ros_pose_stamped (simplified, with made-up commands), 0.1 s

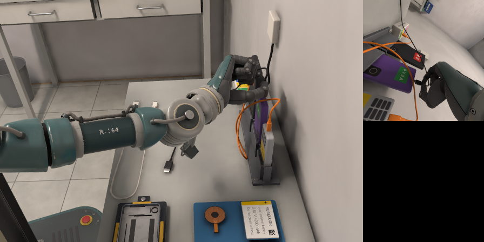R 597 -350 180, 98 -18 -7, 19 97 15, 0, tips 16 39 107, 19 52 108, 6 46 62, -10 43 56, -22 41 51. Base. Camera 253 -896 597, 22 75 -63, 94 -33 -6
pose: {position: {x: 0.5973, y: -0.3500, z: 0.1797}, orientation: {x: 0.121, y: 0.720, z: -0.013, w: 0.683}}
gripper: {position: 0.0000}
thumb: {thumb_x: 0.0163, thumb_y: 0.0388, thumb_z: 0.1065}
index: {index_x: 0.0190, index_y: 0.0521, index_z: 0.1083}
middle: {middle_x: 0.0064, middle_y: 0.0457, middle_z: 0.0622}
ring: {ring_x: -0.0100, ring_y: 0.0431, ring_z: 0.0559}
little: {little_x: -0.0224, little_y: 0.0415, little_z: 0.0505}
base: {forward: 0.0000, left: 0.0000, turn_left: 0.000}

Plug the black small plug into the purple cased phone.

pose: {position: {x: 0.5973, y: -0.3503, z: 0.1761}, orientation: {x: 0.124, y: 0.721, z: -0.009, w: 0.682}}
thumb: {thumb_x: 0.0188, thumb_y: 0.0498, thumb_z: 0.1010}
index: {index_x: 0.0215, index_y: 0.0421, index_z: 0.1018}
middle: {middle_x: 0.0064, middle_y: 0.0452, middle_z: 0.0626}
ring: {ring_x: -0.0101, ring_y: 0.0432, ring_z: 0.0558}
little: {little_x: -0.0220, little_y: 0.0415, little_z: 0.0509}
base: {forward: -0.0002, left: -0.0001, turn_left: 0.000}
